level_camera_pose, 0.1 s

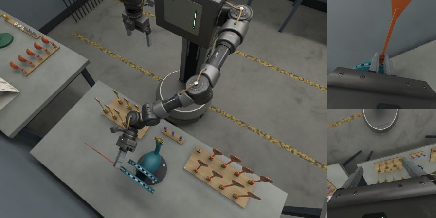R -135 617 667, 0 100 0, 81 0 -59, 110. L -229 805 128, -37 18 -91, -56 74 37, 13. Base. Camera 1031, -3 90 44, 100 4 0
R466654417500600500581500441110 L443701282463518409444574537013 B500500500

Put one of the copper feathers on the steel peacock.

L444703281463518409444574537009
